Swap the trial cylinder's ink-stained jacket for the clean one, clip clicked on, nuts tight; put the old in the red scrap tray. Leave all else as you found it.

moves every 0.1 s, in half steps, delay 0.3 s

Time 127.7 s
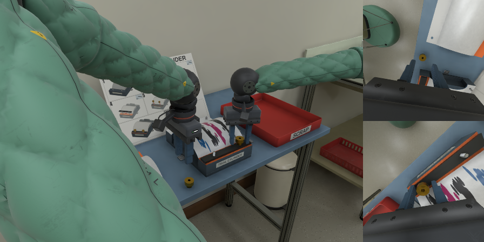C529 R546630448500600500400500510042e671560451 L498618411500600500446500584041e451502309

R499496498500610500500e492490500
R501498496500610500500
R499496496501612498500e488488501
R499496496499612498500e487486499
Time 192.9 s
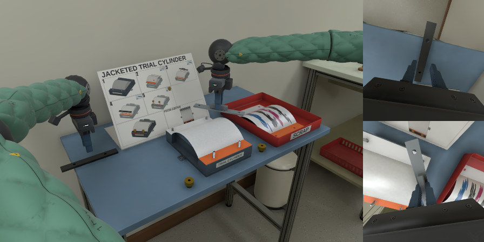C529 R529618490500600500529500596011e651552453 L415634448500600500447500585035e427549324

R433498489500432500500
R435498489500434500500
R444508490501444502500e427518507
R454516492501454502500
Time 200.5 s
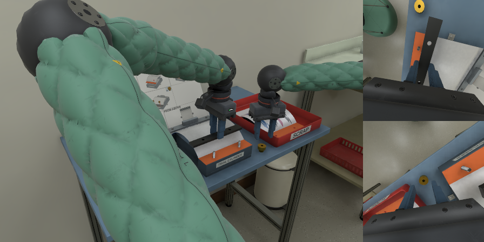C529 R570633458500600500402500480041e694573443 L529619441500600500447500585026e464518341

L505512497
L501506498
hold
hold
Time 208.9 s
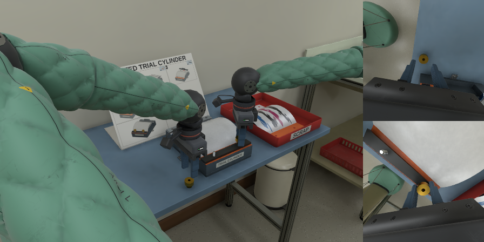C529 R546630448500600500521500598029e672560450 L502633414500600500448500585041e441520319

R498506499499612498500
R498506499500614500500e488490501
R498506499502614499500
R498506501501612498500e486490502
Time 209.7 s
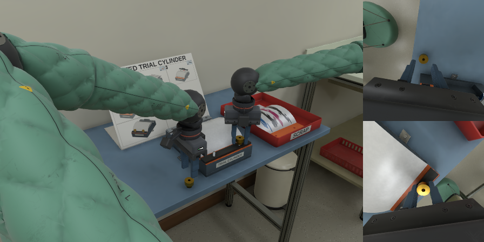C529 R546630448500600500596500472029e670554449 L502633414500600500448500585041e441520319

R498506501499606498500e486490502
R500506500500568500500
R500506500500528500500
hold
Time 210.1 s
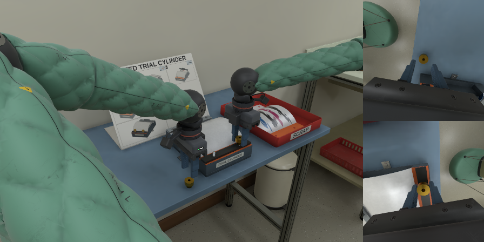C529 R546630448500600500546500411029e670551448 L502633414500600500448500585041e441520319

hold
R500506500500494500512
R500506500500482500500
R499502498500446500500
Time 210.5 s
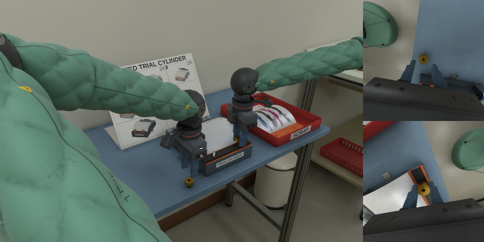C529 R546630448500600500536500407029e670550448 L502633414500600500448500585041e441520319

R498494494500412500500e489512507
R498496494500392500500
R499494496501390502500e494518508
R501496498501390502500
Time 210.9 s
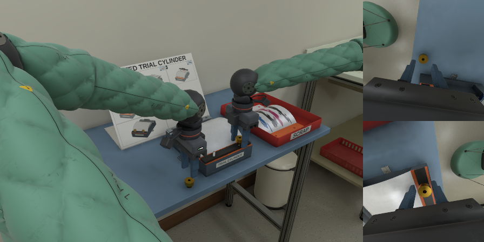C529 R546631448500600500567500426041e670552449 L502633414500600500448500585041e441520319

R501496498500392500500e494518508
R499496498500390500500
R499496498501388502500e493516506
R499498496501390502500
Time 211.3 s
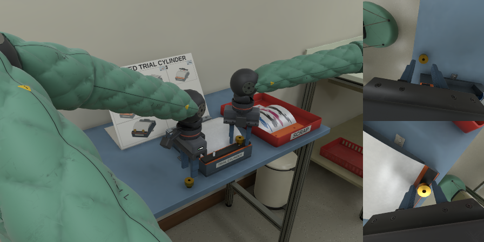C529 R546631448500600500600500497041e670555449 L502633414500600500448500585041e441520319

R499496496500390500500e491514506
R499496496500388500500
R499494498498390501500e491514506
R501496498498390501500
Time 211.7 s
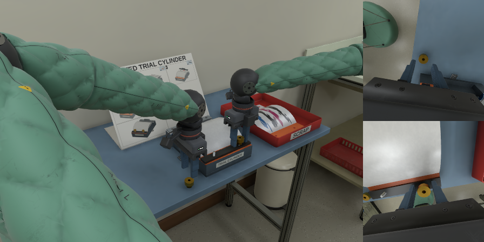C529 R546631448500600500570500572041e671558450 L502633414500600500448500585041e441520318

R501496498501390502500e493516506
R499496496501390502500
R499496496501390502500e493516506
R499498498500388500500
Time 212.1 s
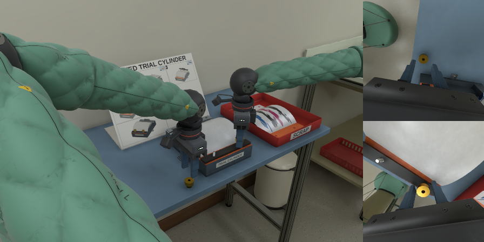C529 R546631448500600500496500600041e671561451 L502633414500600500448500585041e441520319

R499496498500390500500e493512506
R499496498500390500500
R501496496500390500500e495512505
R501496496498390501500
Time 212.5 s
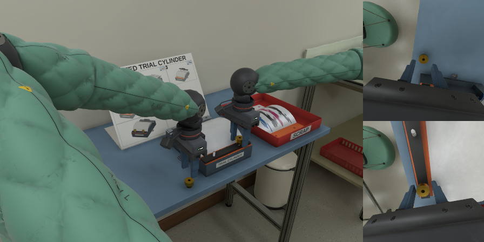C529 R546630448500600500425500566041e671563451 L502633414500600500448500585041e441520319

R499496498499390502500e493512504
R499496498501392502500
R499496496500390500500
R499496496500390500500e491514506
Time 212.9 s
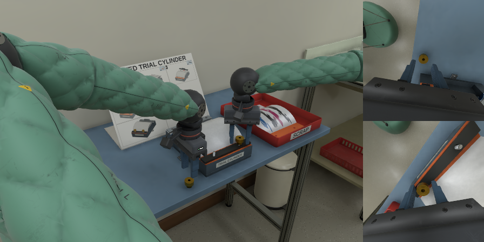C529 R546630448500600500401500490041e672565452 L502633414500600500448500585041e441520319

R499496498500388500500
R499494498501390502500e493508504
R499498496500398500474
R499496496500436500500
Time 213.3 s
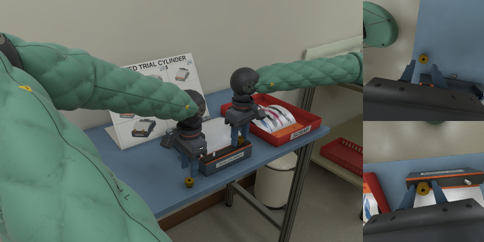C529 R546630448500600500439500421041e672568452 L502633414500600500448500585041e441520319

R499498496500490500500
R499496498500546500500e494498502
R499496498500590500500
R499496498502610499500e490492501
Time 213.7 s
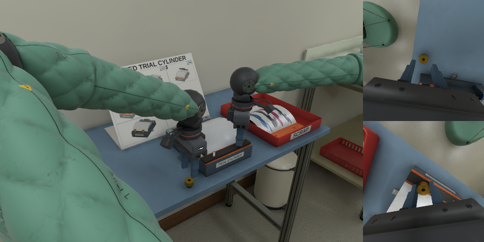C529 R546630448500600500480500402029e671569452 L502633414500600500448500585041e441520319

R499496498502610499500
R499496496499610498500e494492502
R499496496499612498500
R499496496501612498500e488488501
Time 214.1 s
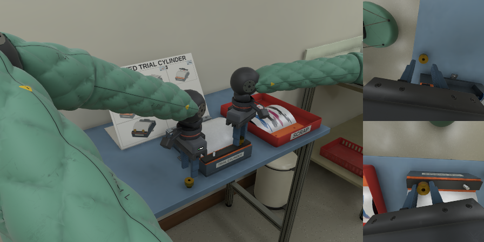C529 R546630448500600500420500440029e672567452 L502633414500600500448500585041e441520319

R499496496501610498500
R497496497501610498500
R497496497499610498500e488490501
R497496497500610500500
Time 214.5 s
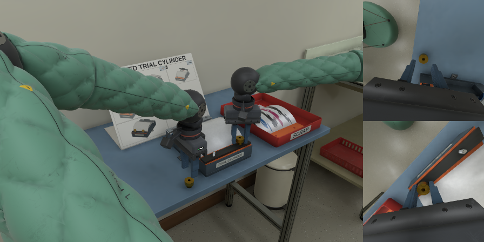C529 R546630448500600500402500518029e672565451 L502633414500600500448500585041e441520319

R497496497499612498500
R495496497499612498500e486488502
R495496497499612498500
R495496497500610500500
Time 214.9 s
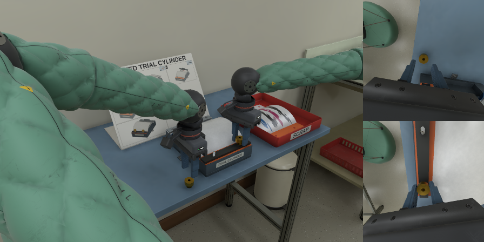C529 R546630448500600500445500583029e672563451 L502633414500600500448500585041e441520318

R495496497502610499500e490490501
R496496499502612499500
R494496500502612499500e490488501
R494496500502612499500
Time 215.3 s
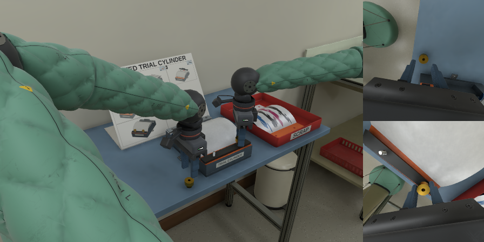C529 R546630448500600500523500597029e671560450 L502633414500600500448500585041e441520318

R496496499502612499500e490488501
R496496501502610499500
R496496501502610499500e489484499
R496496501502610499500
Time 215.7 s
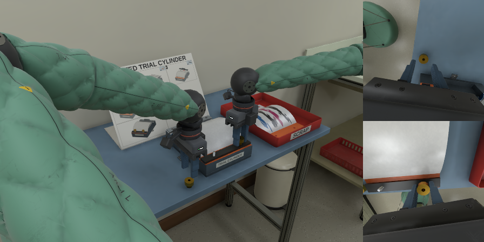C529 R546630448500600499587500549029e671557450 L502633414500600500448500585041e441520319

R496496501502612499500
R496496501501612498500e485484500
R498496501501612498500
R498496501501612498500e485484500
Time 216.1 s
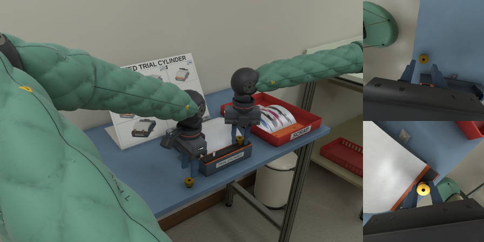C529 R546630448499600499596500470029e671555449 L502633414500600500448500585041e441520319

R498496501501604498500
R500496500499566498500
R500496500500524500500
hold
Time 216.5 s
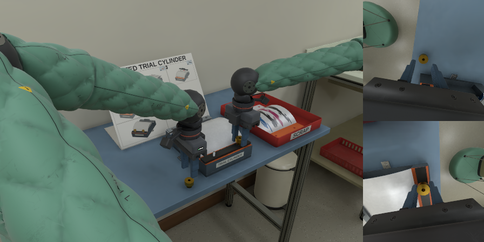C529 R546630448500600500545500411029e670551448 L502633414500600500448500585041e441520319

hold
R500496500500494500512
R500496500500482500500e488500503
R500496500500446500500
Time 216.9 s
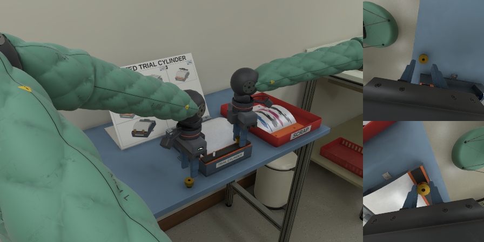C529 R546630448500600500535500406029e670550448 L502633414500600500448500585041e441520319

R500496500500408500500
R499496498500392500500e492518508
R499496496500390500500
R499496496500390500500e492516508
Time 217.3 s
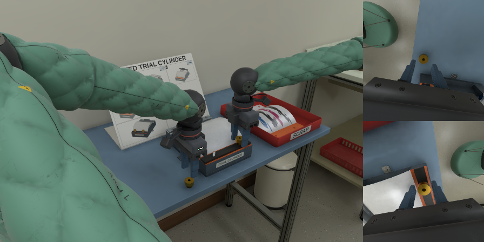C529 R546630448500600500567500426041e670552448 L502633414500600500448500585041e441520319

R501498496500388500500
R499496496501388502500e496518507
R499498498499390502500
R499496498500388500500e494518508
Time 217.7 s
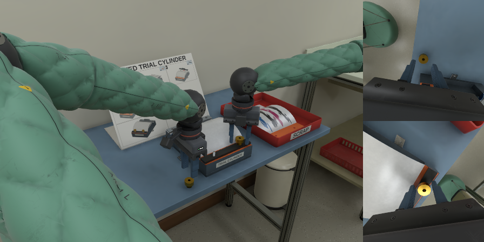C529 R546630448500600500600500498041e670555449 L502633414500600500448500585041e441520319

R501498498500390500500
R499496496501388502500e493514506
R499498496501388502500
R499496496500388500500e491514506
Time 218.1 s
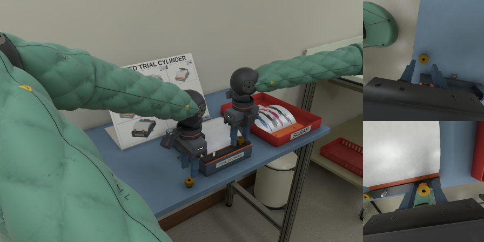C529 R546630448500600500570500571041e671558450 L502633414500600500448500585041e441520319

R501498498500390500500
R499496498500392500500e493514506
R501498498498388501500
R499496496499388502500e493514506
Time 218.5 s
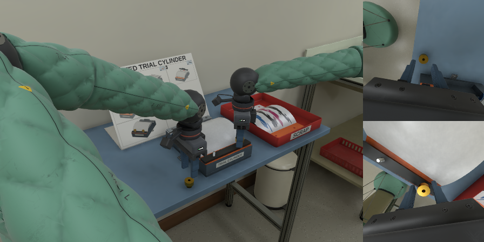C529 R546630448500600500496500600041e671561451 L502633414500600500448500585041e441520319

R499496498501388502500
R499496498501390502500e489512505
R501498496500392500500
R499496496500390500500e491514506
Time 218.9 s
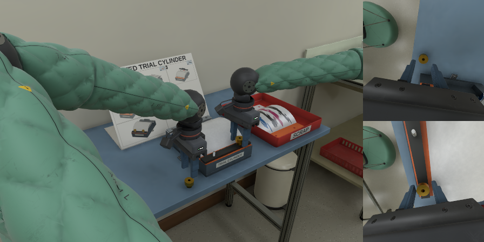C529 R546630448500600500424500565041e671563451 L502633414500600500448500585041e441520319

R499496498500388500500
R499496498500390500500e489510505
R501498496500390500500
R499496496501390502500e491512505
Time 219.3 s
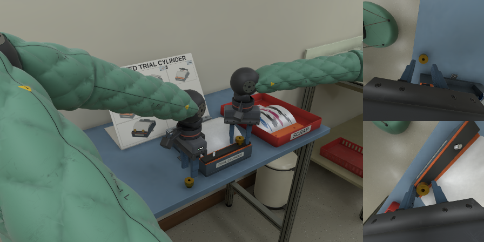C529 R546630448500600500401500490041e671566452 L502633414500600500448500585041e441520319

R499498498499388502500
R499496498500390500500e489510505
R501498496500400500474
R499496496500438500500
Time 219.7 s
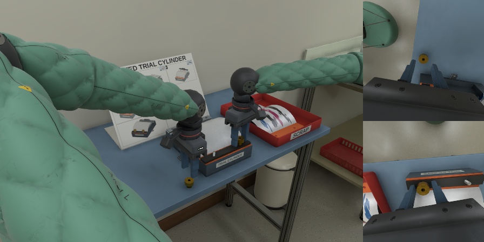C529 R546630448500600500440499420041e672568452 L502633414500600500448500585041e441520319

R499498498500488500500
R499496498502546499500
R499496498502590499500e494494502
R499496498502610499500
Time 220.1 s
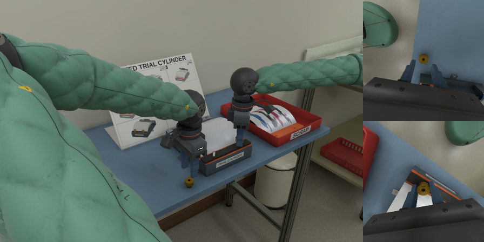C529 R546630448500600500480500402029e672569452 L502633414500600500448500585041e441520319

R499496498500612500500e492490500
R499496496499612498500
R499496496501612498500e486490502
R499496496501612498500
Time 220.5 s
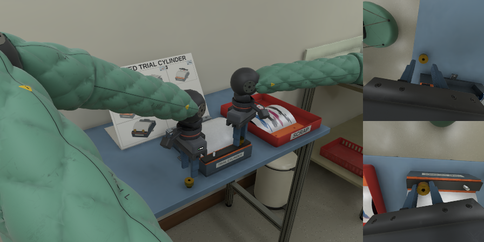C529 R546630448500600500420499440029e672567452 L502633414500600500448500585041e441520319

R497496497502610499500e488490501
R497496497500610500500
R497496497500614500500
R497496497499610498500e488490501
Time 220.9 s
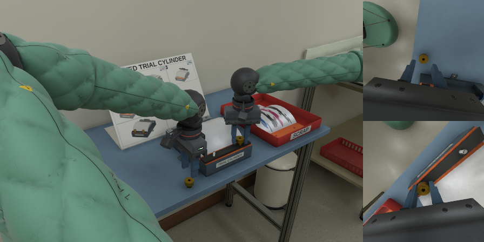C529 R546630448500600500401500516029e672565451 L502633414500600500448500585041e441520319

R497496497499612498500
R497496497501612498500
R495496497502610499500e488490501
R495496497500610500500
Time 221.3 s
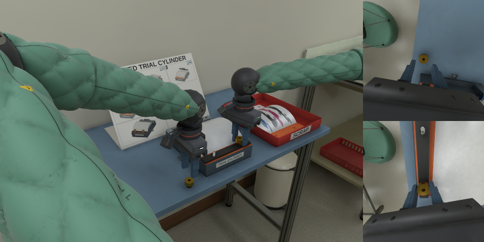C529 R546630448500600500445500584029e671563451 L502633414500600500448500585041e441520318

R496496499500610500500e490488501
R498496499500610500500
R498496499500610500500e490490501
R498496499500612500500
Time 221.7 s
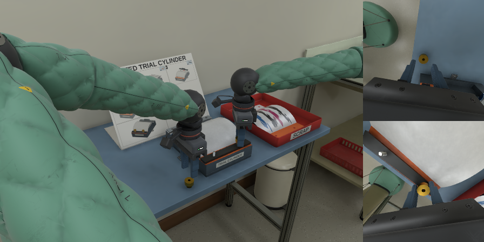C529 R546630448500600500524500597029e671560451 L502633414500600500448500585041e441520318

R498496499499612498500e488490501
R498496499499610498500
R498496499502610499500e487486499
R498496499502612499500
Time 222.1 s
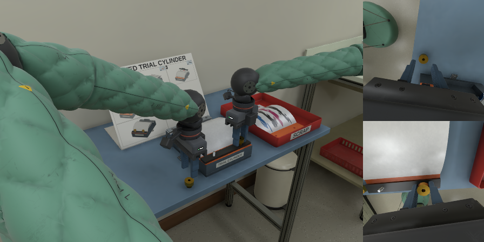C529 R546630448500600500587500550029e671557450 L502633414500600500448500585041e441520319

R498496499501610498500e485484500
R498496499501612498500
R498496499501610498500e484484500
R498496499499612498500
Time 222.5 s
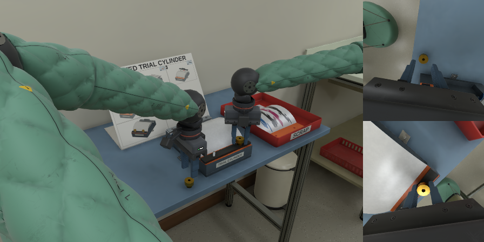C529 R546630448499600500596500470029e671554449 L502633414500600500448500585041e441520319

R498496499499606498500e485484500
R498496499499564498500
R498496499499524498500
hold
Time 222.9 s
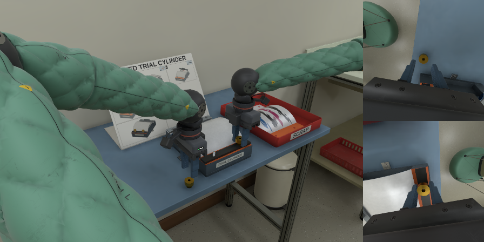C529 R546631448500600500546500411029e670551448 L502633414500600500448500585041e441520319

R498496499500500500500
hold
R498496499500498500513
R498496499500494500500
R498496499500482500500
R499496496500446500500
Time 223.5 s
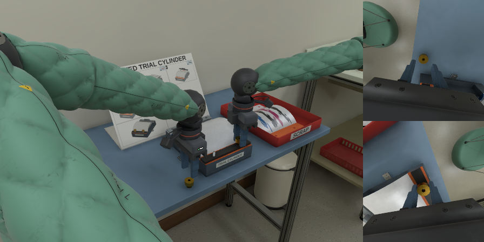C529 R546631448500600500536500407029e670550448 L502633414500600500448500585041e441520319

R499496496500410500500e494518508
R501498498500392500500
R501496498500388500500e494518508
R499496498498390501500
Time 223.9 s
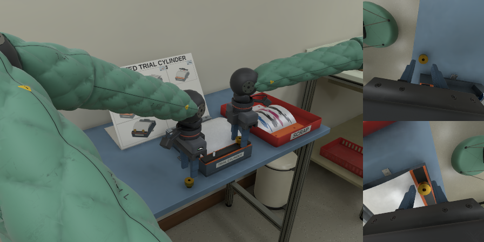C529 R546630448500600500559500419042e670552449 L502633414500600500448500585041e441520319

R499496496499388502500e494520508
R499498496501388502500
R499496498501390502500e493514506
R499498498500388500500
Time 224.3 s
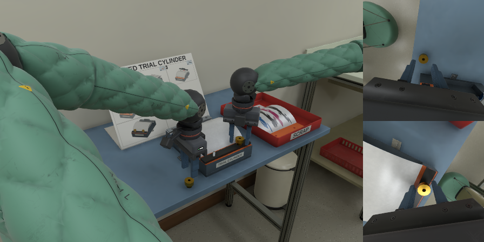C529 R546630448500600499599500488042e670555449 L502633414500600500448500585041e441520319

R499496496500390500500
R501498496501392502500e493516506
R501498498501390502500
R501496498500388500500e493514506
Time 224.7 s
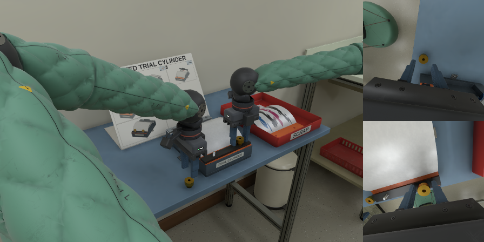C529 R546630448500600500577500564042e671559450 L502633414500600500448500585041e441520319

R499496496500390500500
R497496497501392502500e491514506
R499498498499390502500
R501496498500388500500e493514506
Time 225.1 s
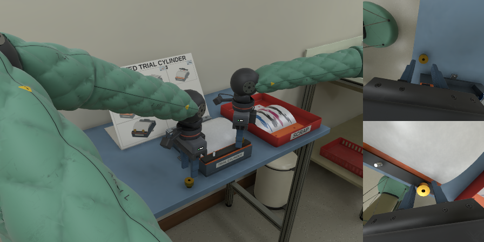C529 R546630448500600500506500600042e671561451 L502633414500600500448500585041e441520318

R501498498500388500500
R499496496500390500500e491514506
R499498498500388500500
R499496496501390502500e491512505
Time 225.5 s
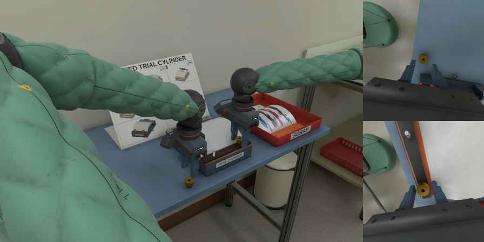C529 R546630448500600500432500573042e671563451 L502633414500600500448500585041e441520319

R499498496498390501500
R499496496498388501500e489510505
R499496498500390500500
R499496498501390502500
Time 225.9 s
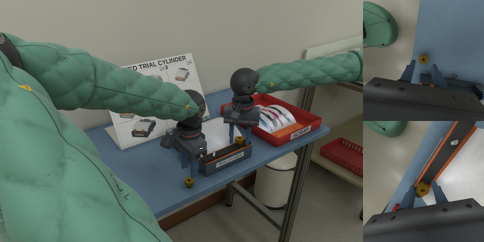C529 R546630448500600500400500500042e671566452 L502633414500600500448500585041e441520319

R501498498501392502500e493514504
R501498498500388500500
R499496496500396500474e489508505
R499496496500440500500
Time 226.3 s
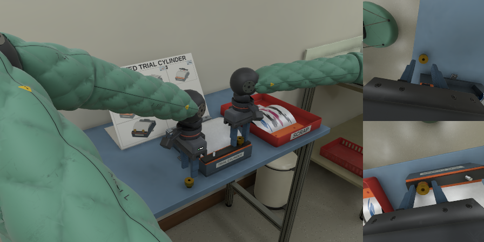C529 R546630448500600500431500428042e672568452 L502633414500600500448500585041e441520319

R499496496500490500500
R499498498500546500500
R499498498502588499500e492496502
R499498498502606499500
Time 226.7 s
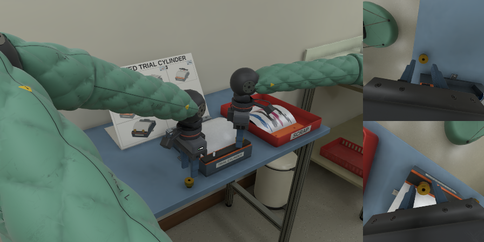C529 R546630448500600500482500402029e671569452 L502633414500600500448500585041e441520319

R499498498500614500500e492492500
R499498496499610498500
R499498496499610498500
R499498496499610498500e492492502
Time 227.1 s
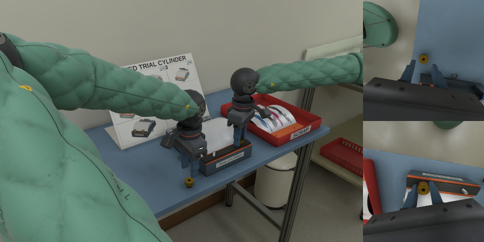C529 R546630448500600500427500432029e672567452 L502633414500600500448500585041e441520319

R499498496499610498500
R497498497501612498500e486488502
R497498497499610498500
R497498497499610498500e486492502
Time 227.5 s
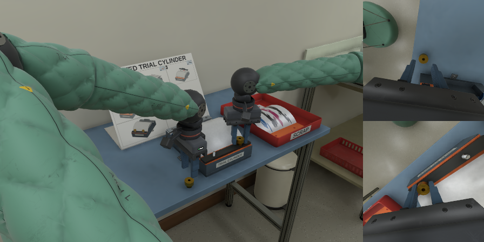C529 R546630448499600500400499507029e672565452 L502633414500600500448500585041e441520319

R497498497499610498500
R497498497499614498500e488490501
R495498497499610498500
R495498497500612500500
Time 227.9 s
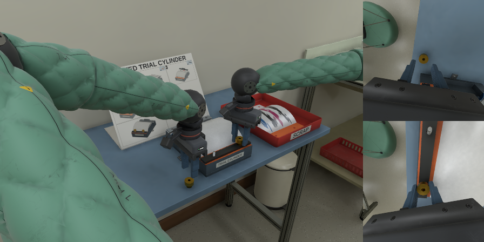C529 R546630448500600500437500577029e672563451 L502633414500600500448500585041e441520319

R495498497500610500500e490490501
R496498499500610500500
R496498499502612499500
R496498499502614499500e488490501
